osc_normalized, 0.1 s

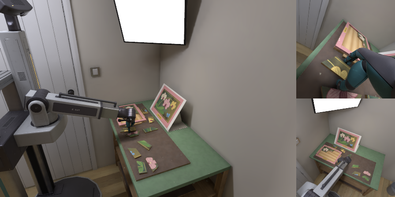R 576 158 27, 0 0 -100, 1 100 0, 60, tips 15 10 122, 23 84 123, 6 84 123, -9 32 78, -18 32 70. Base. Camera 491 -1055 868, 18 89 -42, 98 -20 0

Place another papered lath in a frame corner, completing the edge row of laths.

[0.000, 0.000, 0.000, 0.000, 0.000, 0.000, -0.13, 0.000, 0.018, 0.000, 0.000, -0.013, 0.000, 0.000, -0.016, 0.000, 0.000, 0.000, 0.000, 0.000, 0.000, 0.000, 0.000, 0.000, 0.000]
